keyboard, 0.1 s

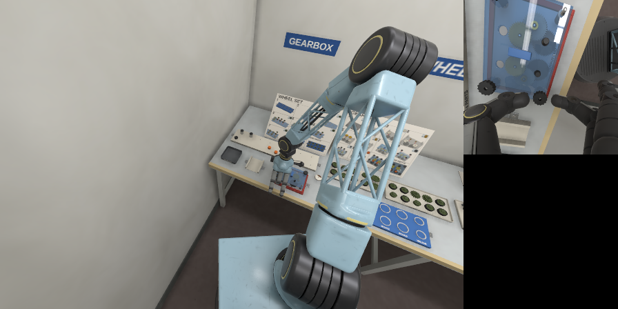R 265 896 561, -1 100 -3, -27 -4 -96, 37, tips 0 -32 158, 30 111 168, 0 28 160, -30 111 168. Base. Camera 931, 0 78 63, 100 0 0

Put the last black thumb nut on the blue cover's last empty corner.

> a2 r5 w2 z4 thumb 0 1 0 index 0 2 -2 ring 0 3 -2
